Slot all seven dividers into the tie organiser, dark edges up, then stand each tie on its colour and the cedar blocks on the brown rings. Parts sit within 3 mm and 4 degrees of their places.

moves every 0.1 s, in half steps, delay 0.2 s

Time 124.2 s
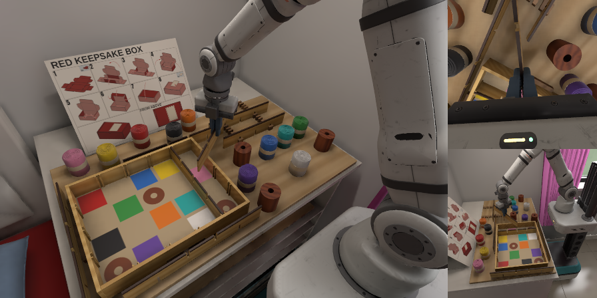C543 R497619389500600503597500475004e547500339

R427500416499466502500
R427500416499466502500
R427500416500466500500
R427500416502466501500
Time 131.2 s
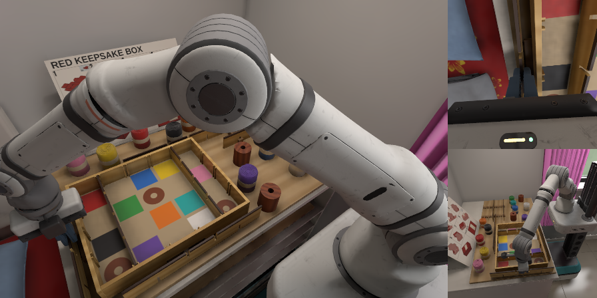C543 R422634313499600500583501556003e503528308

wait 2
R500482500
R500460500
R502430501
R506414501500504500500
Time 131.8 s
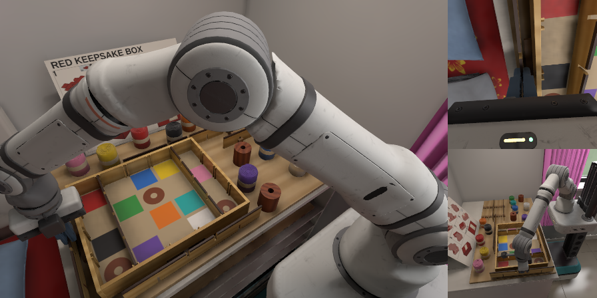C543 R422630313499600500583501556003e504527307

R513426505500514500500
R521452507500526500500
R529474509500534500500
R535484510502536501500
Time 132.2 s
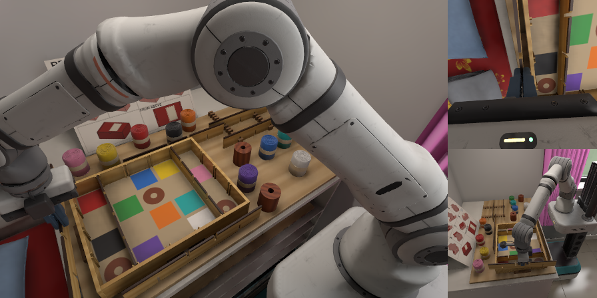C543 R425615314499600500588501547003e510519307

R542490511503538499500
R545496513501538498500
R547500514500538500500
R548500517500538500500
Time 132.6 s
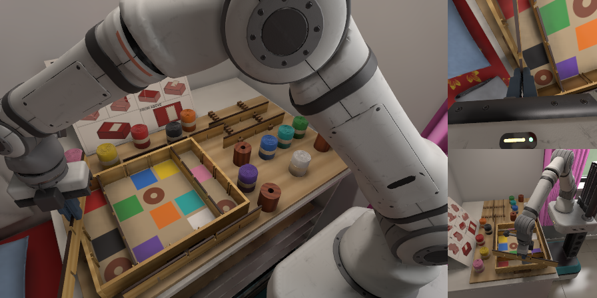C543 R434613316499600501598500521003e516512308

R549498515501536498500
R549500515501536498500
R557500517503538499500
R565498519502538501500
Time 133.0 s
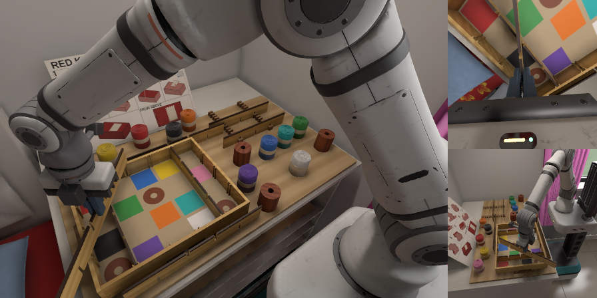C543 R444613320500600501600500493003e523506309

R565498519500538500500
R560500519501538498500
R557504517501536498500
R553504515501536498500
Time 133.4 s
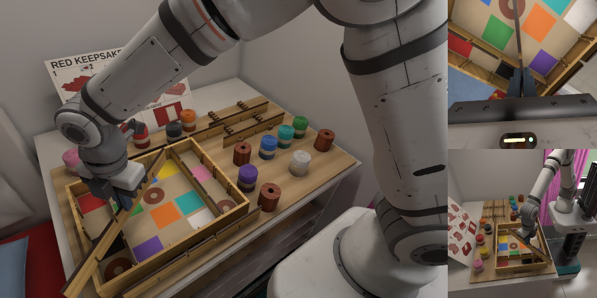C543 R458613324500600502593501464003e532500310

R547502514501538498500
R543504512501538498500
R539506512500538500500
R533506511500536500500
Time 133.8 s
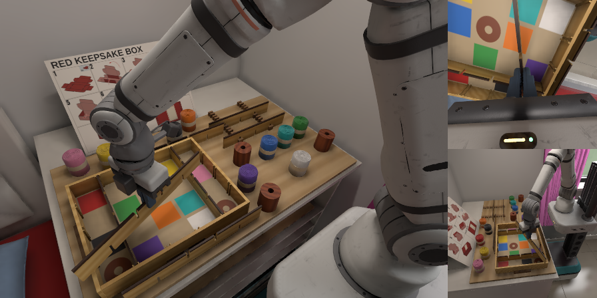C543 R468614327501600502580500440003e538497311

R526504507501532498500
R518506505501528498500
R512504504501520498500
R508502502500512500500
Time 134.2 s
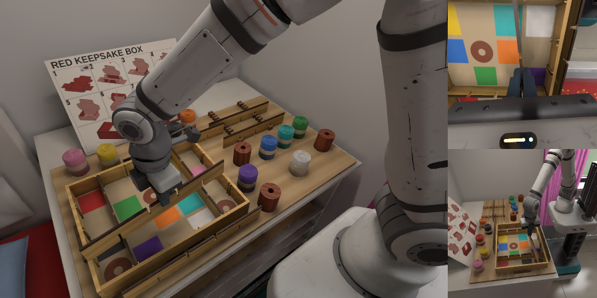C543 R474616328502600502562500422003e540495312

hold
hold
hold
R500506500502502501500
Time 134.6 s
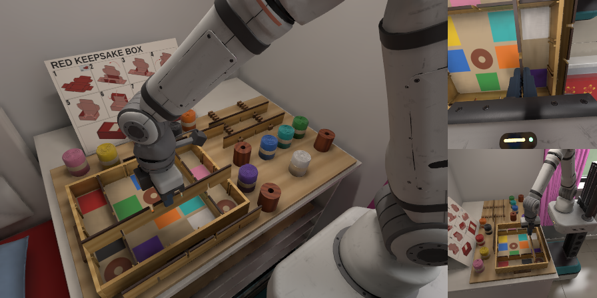C543 R475616329502600501558500419003e541495312

R500514500
R498516499
R498516499
R498512499
R498508499
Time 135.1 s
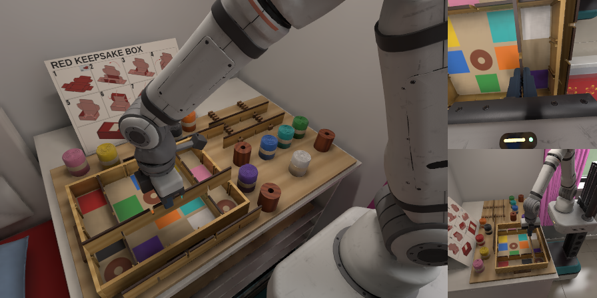C543 R475619329502600502557501418003e539496312

R498504499
R496502498
R499504497499500502500
R498508499498500504500
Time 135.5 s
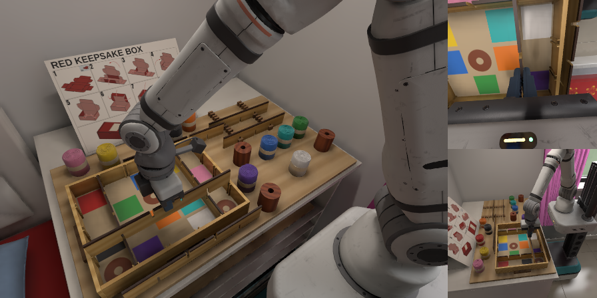C543 R475621328502600502557501418003e538497312

R500508500498500504500
R500510500498500504500
R500514500
R500520500
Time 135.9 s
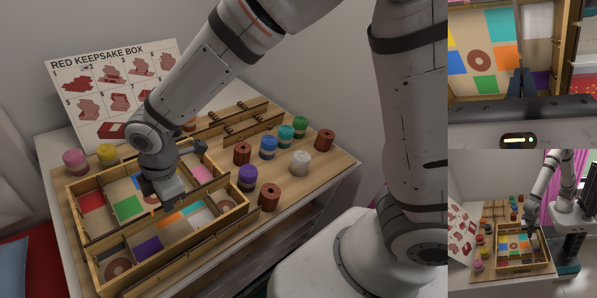C543 R475622328500600501557501418003e538497313

R500530500
R500536500
R500534500
R500528500
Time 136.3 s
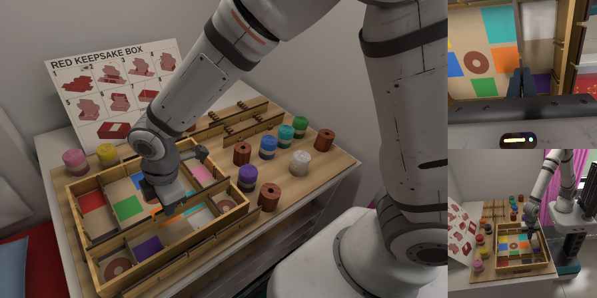C543 R475627329499600501557501418003e534499314

R500518500
R500512500
hold
hold
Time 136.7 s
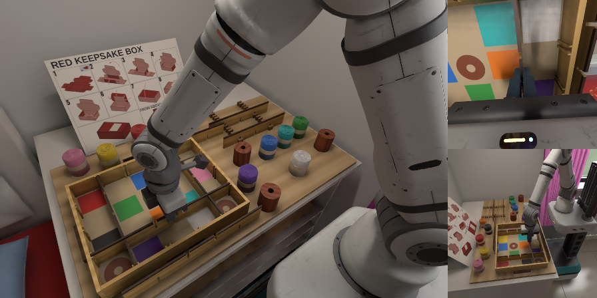C543 R475633329499600500557501418003e531501315

R500502500500500500517
hold
R500498500
R502492501
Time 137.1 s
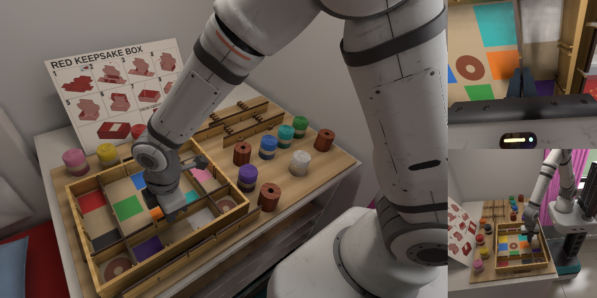C543 R475633329499600500557501418010e531501315

R503474499
R504458497
R513438489
R528426477500500500497
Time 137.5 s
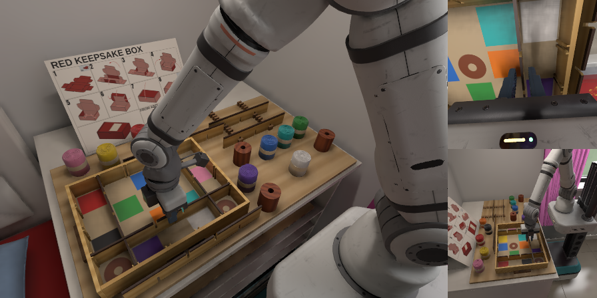C543 R475628328499600501557501418020e535499314

R553448456
R571484443498498499500
R569506444
R557512453
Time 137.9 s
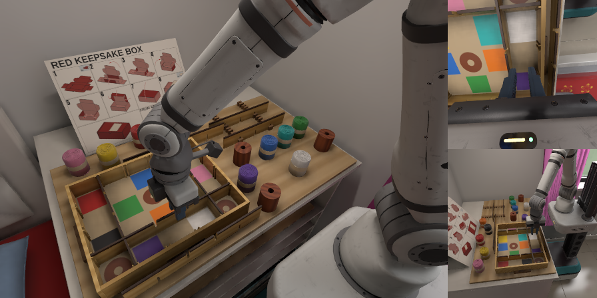C543 R486618320499600500558501419017e549491308

R540510467
R525508479
R511506492
hold
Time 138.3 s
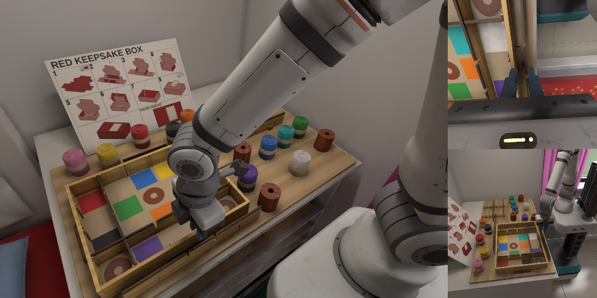C543 R495620312499600500558501419017e554489305

R500500500
hold
R500502500
R500516500
R502534501
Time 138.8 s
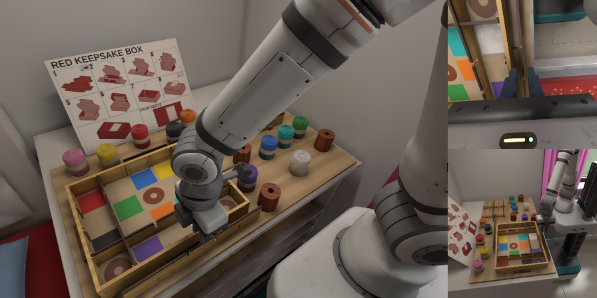C543 R495620312499600500558500419017e553489305

R502548501
R502554501
R500544500502500501500
R500528500502500501483
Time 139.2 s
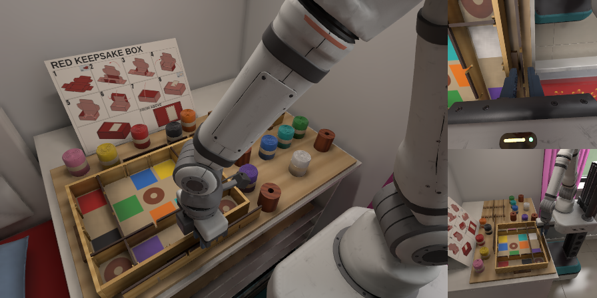C543 R495630312499600500558500419017e545493306

R501514498
R500506500
R500502500
hold
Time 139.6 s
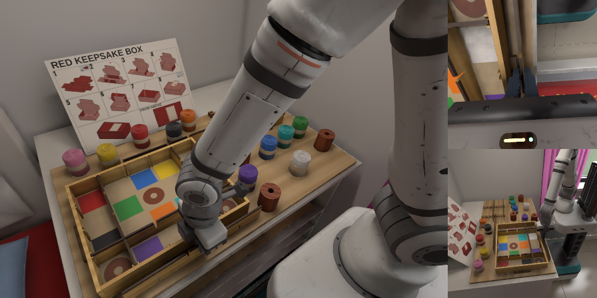C543 R495634312499600500558501419004e541494306

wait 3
R500482500
R499462502
R495436504
R489420512501500498500
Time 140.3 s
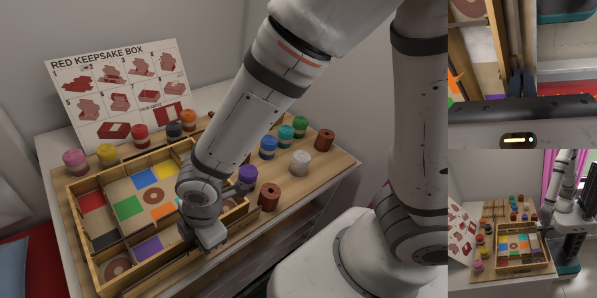C543 R495632312499600500558501419003e545493306

R470422531
R450440550502500496500
R434466564
R425490571
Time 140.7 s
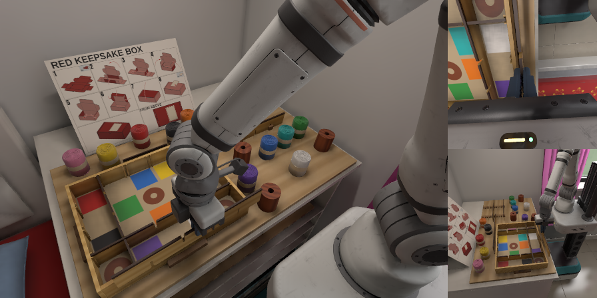C543 R491616317499600501558501419003e553490307

R424502575
R426506574501500498500
R436510563
R447512553
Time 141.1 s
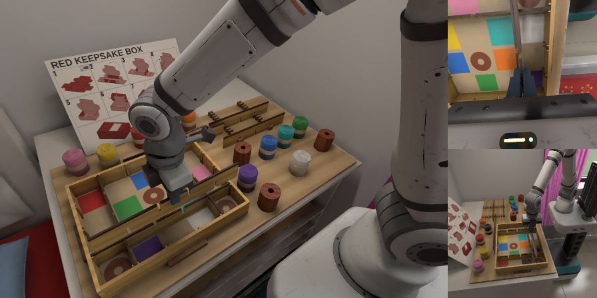C543 R475613332501600501558500419003e541495314

R464510537502502501500
R478508520
R491504509
hold
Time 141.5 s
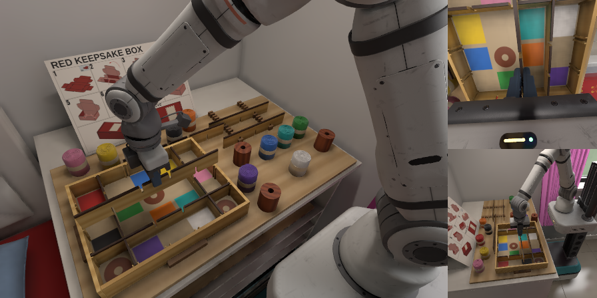C543 R465616343502600502558500418003e533500319

R500498500
hold
hold
hold
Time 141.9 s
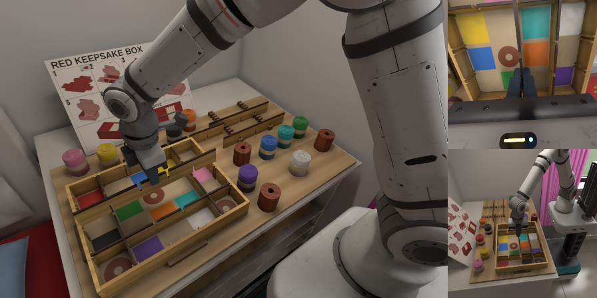C543 R464616343502600502557501418003e533501319

R500508500501498498500
R500516500
R500518500
R502514501
R500512500
